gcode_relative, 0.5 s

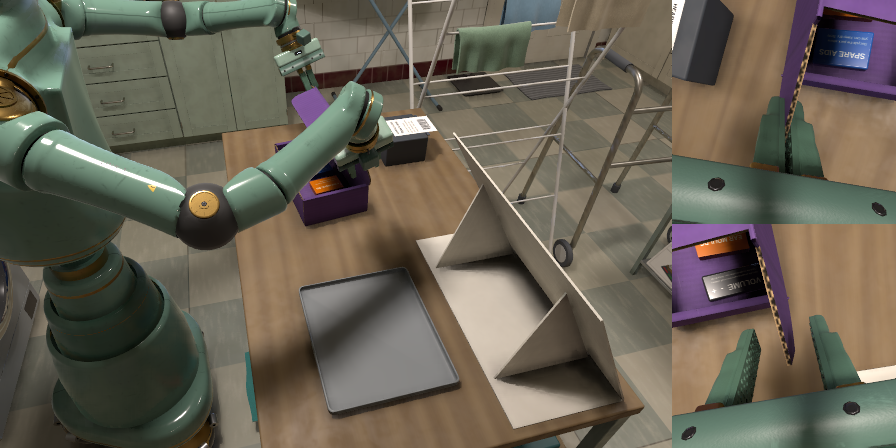R 627 -200 162, 26 43 -87, 96 2 29, 40. L 622 112 163, 27 -42 -86, -96 -1 -29, 2. Base. Camera 324 -924 726, 24 70 -68, 95 -32 0

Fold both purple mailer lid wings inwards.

T1 G91 G1 X-1.2 Y0.5 Z-0.7 A1.1 B0.8 C-3.4 S0.0
T2 G91 G1 X-1.6 Y-0.2 Z-0.6 A-1.1 B0.8 C3.5 S0.8
